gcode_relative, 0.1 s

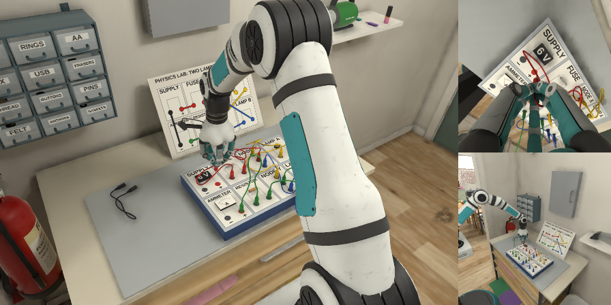R 636 -120 153, 0 0 -100, -4 -100 0, 1, tips 0 -9 147, 8 -4 147, 6 6 147, -5 7 147, -8 -4 148. Base. Camera -35 255 811, 66 -41 -63, -52 -85 1

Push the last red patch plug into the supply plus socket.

G91 G1 X0.0 Y-0.2 Z-6.8 A0.0 B0.0 C0.0 S0.0
